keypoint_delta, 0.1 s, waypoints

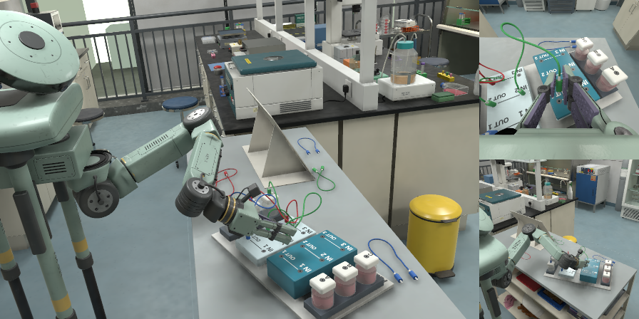R 62 610 911, 84 53 12, 14 0 -99, 11. Base. Camera 750, -3 41 91, 100 8 0

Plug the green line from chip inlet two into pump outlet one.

R501518499499501496498501504 B500500500
